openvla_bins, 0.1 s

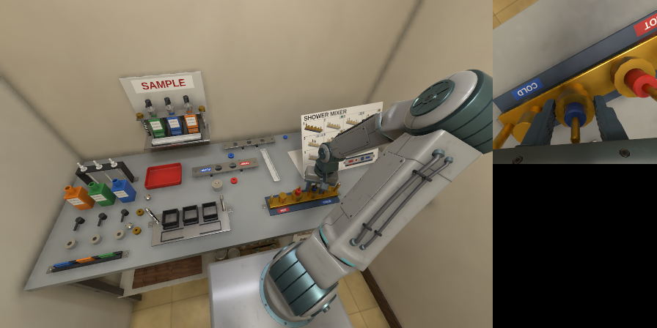R 282 108 789, 0 66 75, -98 -15 13, 43. Base. Head -12 49. Camera 736, 0 -66 -75

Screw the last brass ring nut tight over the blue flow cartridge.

128 129 129 128 128 128 77 128 128 128 128 128
